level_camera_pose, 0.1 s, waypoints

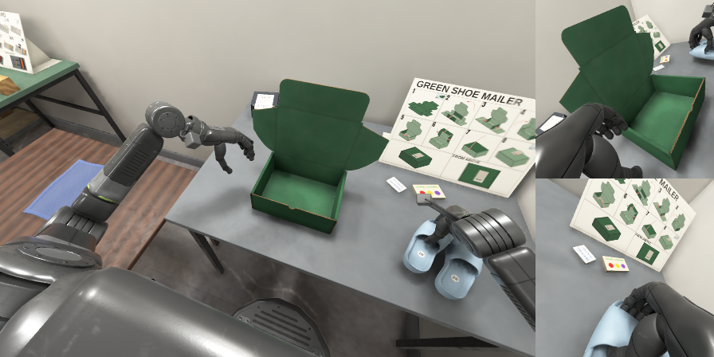R 451 551 245, 2 100 2, 71 -3 70, 49, tips 16 11 124, 21 75 126, 4 74 125, -13 76 122, -28 88 110. L -85 457 414, 26 96 -13, -80 14 -58, 57, tips 15 -11 124, 21 -83 125, 4 -83 125, -13 -83 122, -28 -85 109. Base. Head 20 51. Camera 625, -1 79 61, 100 1 0
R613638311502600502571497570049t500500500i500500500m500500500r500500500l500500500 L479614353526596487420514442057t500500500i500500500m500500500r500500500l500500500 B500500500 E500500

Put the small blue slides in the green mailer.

R597629314502600503553497585035t499521497i500486497m500493498r500496499l500501500 L479614354526596487420514442057t500499500m500499500r500499499l500499501 E501499
